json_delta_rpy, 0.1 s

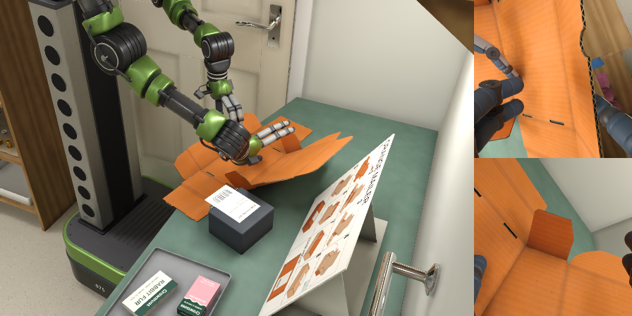R 561 15 79, 22 93 -30, 49 16 85, 126, tips 0 -73 146, 12 74 147, -12 74 147. L 407 44 64, 55 -30 -78, -69 36 -63, 58, tips 0 40 145, 12 -35 147, -12 -35 146. Base. Camera 1040 -990 908, -40 67 -62, 85 52 2

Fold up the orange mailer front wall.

{"left": {"position": {"x": 9.1, "y": -1.4, "z": 4.9}, "grip": 0.34}}
